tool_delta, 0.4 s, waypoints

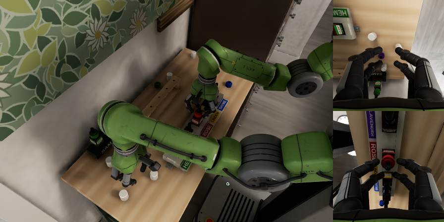R 143 673 547, -1 100 -3, -88 0 47, 37, tips 18 -27 146, 18 26 146, -18 18 144, -18 -18 145. L -86 624 271, 0 100 0, -53 0 -85, 28, tips 18 22 147, 18 -22 147, -18 -22 147, -18 22 147. Base. Camera 763, 1 78 62, 100 -2 0

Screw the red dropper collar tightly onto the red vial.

R506513500501498405501t500499500i500501500m500508502r500491502 L500500500500500500499t500500500i500500500m500500500r500500500
